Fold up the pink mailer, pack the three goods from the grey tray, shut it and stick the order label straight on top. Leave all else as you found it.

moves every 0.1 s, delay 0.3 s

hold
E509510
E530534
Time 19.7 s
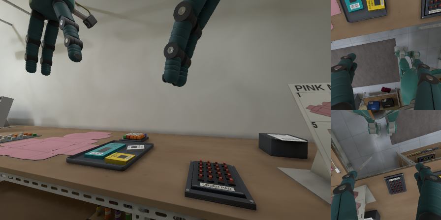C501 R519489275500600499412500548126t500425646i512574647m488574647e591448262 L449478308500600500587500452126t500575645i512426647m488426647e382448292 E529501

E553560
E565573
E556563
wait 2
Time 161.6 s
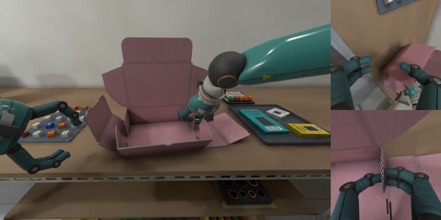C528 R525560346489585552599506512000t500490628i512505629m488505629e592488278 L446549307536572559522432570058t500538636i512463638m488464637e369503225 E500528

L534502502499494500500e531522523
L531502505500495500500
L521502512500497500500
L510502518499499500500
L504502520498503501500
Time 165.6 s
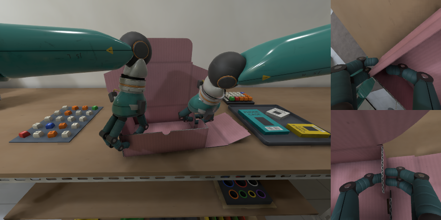C528 R525560346489585552599506511000t500490628i512505629m488505629e592488278 L474559314485597481558524578010t500509622i512478629m488486627e425499279 E500528

L501508497502498497500m500507497
L501507497502498497500
L500507497
L500506497501498498500t500491497i500518494m500508497
L500506497502498497500
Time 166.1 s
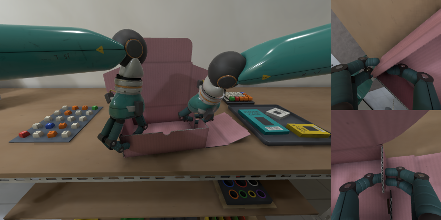C528 R525560346489585552599506511000t500490628i512505629m488505629e592488278 L474559313488598486557518580008t500509623i512480629m488489627e421500278 E500528

L499506497502498497500
L499506497502498497500t500490494i500515494m500506497
L499506497502498497500t500488493i500517494m500507497
R501515497 L499506497501498497500
L499505496501498498500
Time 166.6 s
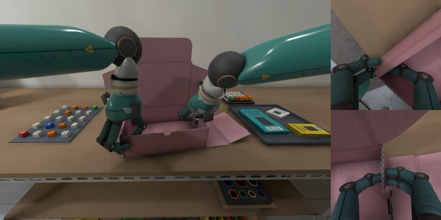C528 R525560346489585552599506511000t500490628i512505629m488505629e592488278 L474559312491599490557513581005t500510625i512483629m488492627e418501276 E500528

hold
Lt500487491i500515494m500505497
L498506499499499499500
hold
hold
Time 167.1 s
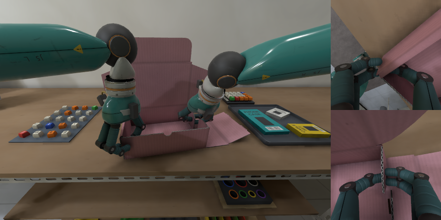C528 R525560346489585552599506512000t500490628i512505629m488505629e591488278 L474559310494600493556509583003t500510626i512485629m488494627e415502275 E500528

hold
L499507499t500486490
hold
L498508499
hold
L498507499
Lt500486489i500514494m500504498
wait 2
R500509500500500499500 L499505500
R499505502501500500500 L499503502500500500500
R495504500501501500500 L494503502500502500500
R492504497501503500500 L488503503500504500500
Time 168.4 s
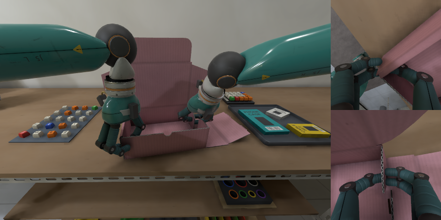C528 R525560346489585552599506512000t500490628i512505629m488505629e591488278 L474559310494600493555509583003t500509626i512485630m488494627e415502275 E500528

R490504494500505501500 L483503503500504499500
R491504492499505501500 L483503502500504499500
R491504491499505500500 L485504501499505499500t500487487m500504498
R491504491500505500500 L486504501499505500500
R491504491500505501500i500485490 L486504502500505500500
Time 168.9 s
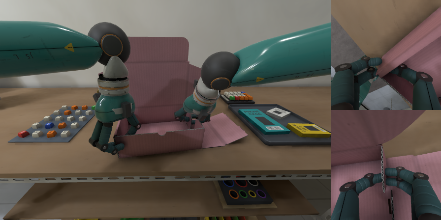C528 R522560345492584554600506506000t500490629i512505630m488505630e590489279 L470558311494600494560509579003t500509626i512485630m488493628e412501274 E500528

R491504492500505501500 L486504502500504499500
R494504495 L491503501499502499500
hold
R500504499499500500500 L500504500500500500500
hold
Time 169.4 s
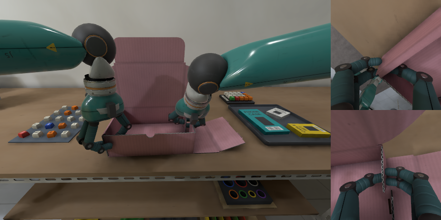C528 R517560341497584555600506497000t500490629i512505631m488505630e585491280 L462558312493600494567509574002t500508626i512485630m488493628e407499272 E500528

hold
hold
L500505500
L500506500t500487486i500515494m500504499
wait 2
L500506499
L500506499
hold
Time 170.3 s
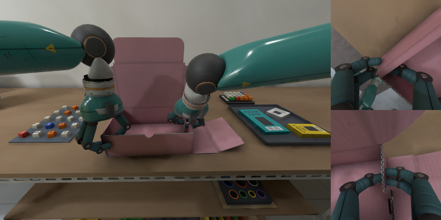C528 R517560341497584554600505497000t500490629i512505630m488505630e584491280 L462559312493600494567509573002t500508625i512484630m488493628e406499272 E500528

hold
R498503500498496503500t500509495i500492495m500492496 L500506499
R497502500497492504500t500500501i500499500m500499500
R495500501497491505500t500498500i500501500m500501500
R495499501497491505500t500500499
R495498501497492506500t500499499i500500499m500502500
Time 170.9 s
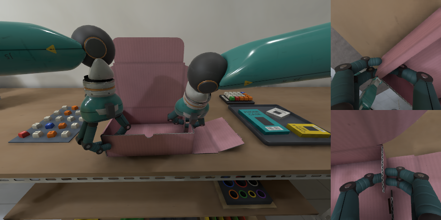C528 R517560341494585553600508500000t500490629i512506631m488505630e585491280 L462559312493600494567509573002t500508624i512484630m488493628e406499272 E500528

R496497501499494507500t500501499i500498499m500501500
R496496500500495507500t500492499i500509499m500511500
R496496500500496507500t500495499i500505499m500506500
R495496500500497506500t500488500i500513498m500513500
R494496500500497505500t500498500i500503499m500504500
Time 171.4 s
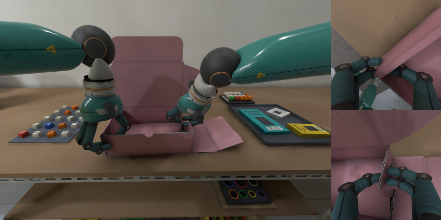C528 R514559341478585548597518513005t500487630i512510632m488507630e590490278 L462559312492600494567509573002t500507624i512484631m488492628e406499272 E500528

R492497500499497505500t500494501i500508500m500509500 L500506499
R490498501499497504500t500499500i500502500m500504500
R488499501500498504500t500494501i500507500m500508500
R488498501500498504500t500499500i500503500m500503500
R487499502t500494500i500508500m500507500
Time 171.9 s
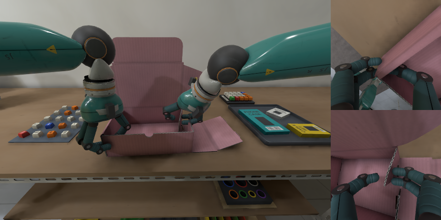C528 R510556341466582546594529518026t500477630i512521630m488520630e593490277 L462559312493600494567509574002t500507624i512484631m488492628e406499272 E500528

R485499505500499501500t500498499i500504500m500503500
R484499506t500494500i500508500m500507500
R485500507t500495500i500507499 Lt500488490i500516493m500505499
R490500505
R498500501t500498500
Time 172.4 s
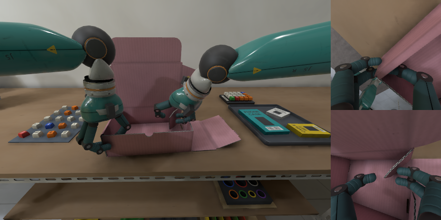C528 R503555342461580545592533521039t500472629i512530631m488527630e589491278 L462559312493600494567509574002t500507624i512484631m488492628e406499272 E500528

R512501495i500500501
R524500490i500498501
R530496491i500497501
R528489494i500496500
R519472495e522478495
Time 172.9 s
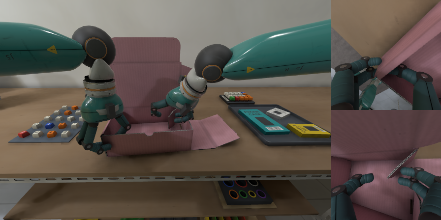C528 R503555342461580545592533521049t500467629i512536630m488532630e587491279 L462559312493600494567509574002t500507623i512484631m488492629e407499272 E500528

R513458493t500499501i500499501m500501501e519470496
R525466491e526474489
R542483489
R552496487m500501501 L500506498
R551501487499500500500
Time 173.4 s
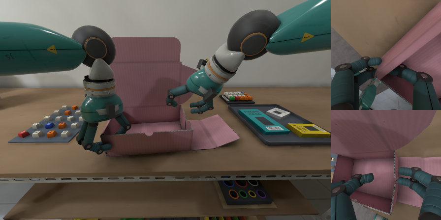C528 R515541338461580546592533521048t500467630i512533631m488532631e600483275 L462559312493600494567509574002t500507623i512484631m488492629e406499272 E500528

R542507489494500500500
R532511492489500500500
R524513494484500499500 L500506499
R519515495482500499500
R515516496481500499500 Lt500489491i500516492
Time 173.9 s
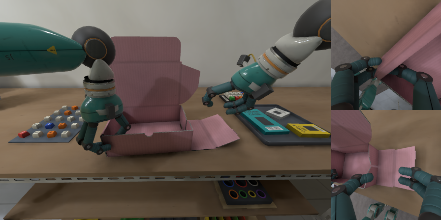C528 R539540331461582541592534519050t500466631i512533632m488533632e618476262 L462559312493600494567509574002t500507623i512484631m488492629e406499272 E500528

R515517495480500499500
R515517495480500499500
R513517495482500500500
R507511497489500500500
hold
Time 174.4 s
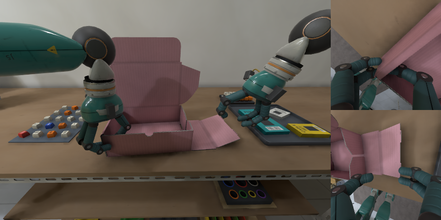C528 R549549328462592511592538507050t500466631i512533632m488533632e617476263 L462559312493600494567509574002t500507623i512484631m488492629e407499272 E500528

hold
R501500500
hold
hold
hold
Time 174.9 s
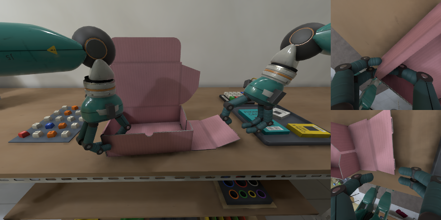C528 R552552326462592499592538502050t500466631i512533632m488533632e613479266 L462559312493600494567509574002t500507623i512484631m488492629e406499272 E500528

R499511507500498500500
R498521514500497501500
R497526516499496502500
R497524515500496502500
R491515509 Lt500489492i500517491m500506497
R485504503500499501500
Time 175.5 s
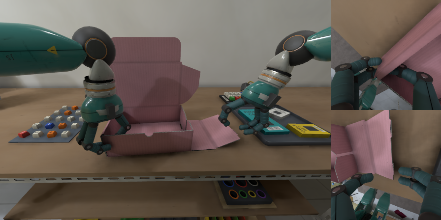C528 R552557329461592498592539504050t500466631i512533632m488533632e611483268 L462559312493600494567509574002t500507623i512484631m488492629e406499272 E500528

R481499500500500501500
R481496499500500502500 L500505499
R480487498500500506500
R480477499500500510500
R480472499499501511500
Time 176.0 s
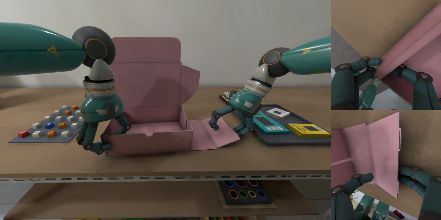C528 R546563333459591496591542508050t500466631i512533632m488533632e603488272 L462559312493600494567509574002t500507623i512484631m488492629e406499272 E500528

R479470498499500510500
R477471498499500509500 L500506499
R474473499499500507500
R470477499499500505500 Lt500489493
R467480498m500498499e490490509
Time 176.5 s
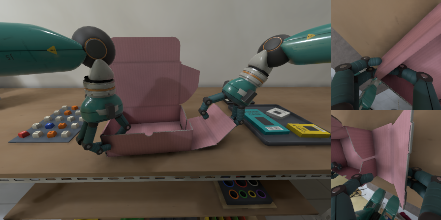C528 R535550332445584496583555507050t500466631i512534632m488534632e604487271 L462559312493600494567509574002t500507623i512484631m488492629e406499272 E500528

R466484498500500501500
R466490498m500498500
R468497498
R470502498i500499501 L500505499
R473507499i500500501
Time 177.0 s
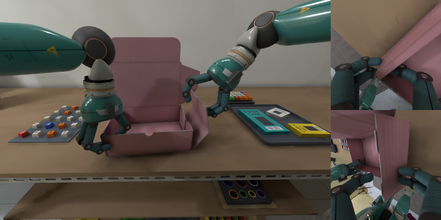C528 R521538330439579495579561507050t500466631i512533632m488534632e600482275 L462559312493600494567509574002t500507623i512484631m488492629e406499272 E500528

R476510499
R485507499m500501501
hold
R499502500
hold
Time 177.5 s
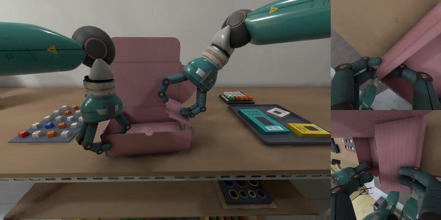C528 R504539329439579495579561507049t500466630i512533632m488532632e591483279 L462559312493600494567509574002t500507623i512484631m488492629e406499272 E500528

R503502500
R521499502m500501500 Lt500490494
R543496504
R554496505500500499500m500503501
R555498505500500498500i500502500m500501500
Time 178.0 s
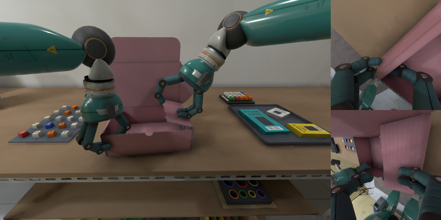C528 R504539329439579495579561507048t500466630i512532632m488531632e591483280 L462559312493600494567509574002t500507623i512484631m488492629e406499272 E500528

R553496505500500497500
R553495505500500497500i500500499
R552497506
R550504507499500499500
R538520507499500499500
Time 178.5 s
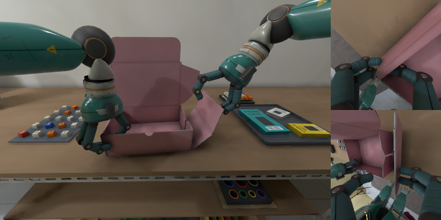C528 R529537331441581495581559507050t500466630i512534632m488533632e605481272 L462559312493600494567509574002t500508623i512484631m488492629e406499272 E500528

R521532507 L500506499
R493527504
R469513501e486504509
R457504498
R455500497
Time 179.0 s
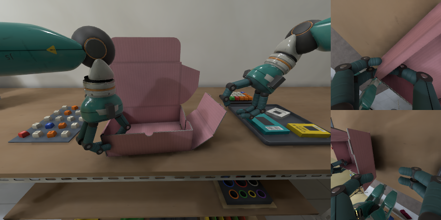C528 R551545335443582495582558507049t500466631i512533632m488533632e610484268 L462559312493600494567509574002t500508623i512484631m488492629e406499272 E500528

R457500497500500498500
R459500498501500497500
R461502498501500495500
R465504497501500493500t500499501
R471506498501500489500
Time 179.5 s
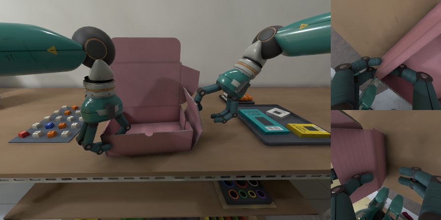C528 R529546334444583495583556507049t500466630i512533632m488533632e601485274 L462559312493600494567509574002t500508623i512484631m488492629e406499272 E500528

R476509499501500485500
R482511500504500483500t500497502 L500505499t500490495i500517490m500506496
R489510502506501483500t500497502
R495508504508501483500
R497507506510501484500t500498501
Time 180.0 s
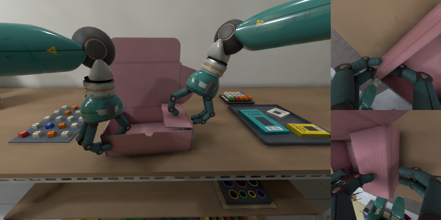C528 R513549332461592497592539508048t500467630i512533632m488533632e588481281 L462559312493600494567509574002t500508623i512484631m488492629e406499272 E500528

R498507506511501485500t500499501
R498508506510502485500t500501500i500499500m500499500e476488506
R499509507510503485500t500504499i500498500m500498500
R499509510511503485500t500506498i500497499m500497499
R499510510512503485500i500497499
